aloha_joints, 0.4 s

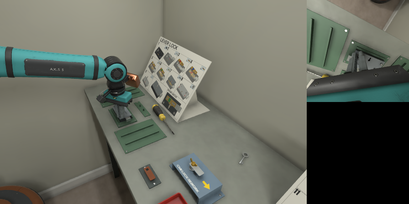R joints 31 11 95 0 74 -41, 657 -362 42, 0 1 -100, -17 99 1, 7. Camera 189 -865 574, 68 47 -57, 56 -83 -2
[0.547, 0.187, 1.662, 0.007, 1.292, -0.718, 0.07]

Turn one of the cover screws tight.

[0.548, 0.185, 1.663, 0.007, 1.287, 0.284, 0.00]
